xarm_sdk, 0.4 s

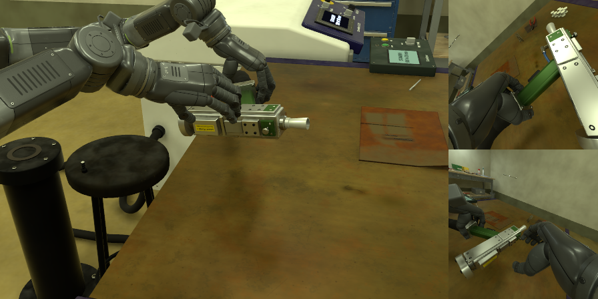R 608 169 233, 17 50 -85, 92 23 32, 55, tips 15 12 124, 21 82 125, 4 81 125, -12 82 122, -27 84 109. L 624 378 161, 1 0 -100, -100 -10 -1, 38, tips 16 -17 125, 20 -67 125, 3 -74 126, -13 -64 122, -27 -66 109. Camera 827 -523 572, -24 84 -50, 97 26 -3
right.set_servo_cartesian([607.7, 169.1, 233.1, 159.5, -24.8, 113.1])
right.set_gripper_position(484)
right.move_thumb(15.0, 12.0, 124.1)
right.move_index(21.0, 81.9, 125.2)
right.move_middle(4.0, 81.4, 125.4)
right.move_ring(-12.5, 82.4, 121.7)
right.move_little(-27.3, 84.2, 109.1)
left.set_servo_cartesian([623.8, 378.5, 161.2, -179.2, -0.2, -84.4])
left.set_gripper_position(338)
left.move_thumb(16.4, -17.3, 124.8)
left.move_index(19.6, -67.1, 125.4)
left.move_middle(3.5, -74.0, 125.6)
left.move_ring(-12.6, -64.1, 121.7)
left.move_little(-27.3, -66.5, 109.0)

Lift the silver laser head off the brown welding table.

right.set_servo_cartesian([607.2, 168.0, 233.4, 159.4, -24.9, 113.1])
right.move_thumb(15.2, 11.9, 124.1)
right.move_index(21.0, 82.0, 125.2)
right.move_middle(4.0, 80.7, 125.4)
right.move_ring(-12.5, 82.2, 121.7)
right.move_little(-27.1, 84.2, 109.1)
left.set_servo_cartesian([625.9, 353.7, 167.6, -179.7, -0.1, -85.1])
left.set_gripper_position(210)
left.move_thumb(14.5, -51.3, 114.8)
left.move_index(19.8, -49.3, 119.6)
left.move_middle(4.2, -61.9, 122.1)
left.move_ring(-12.4, -64.1, 121.7)
left.move_little(-27.3, -66.3, 109.0)
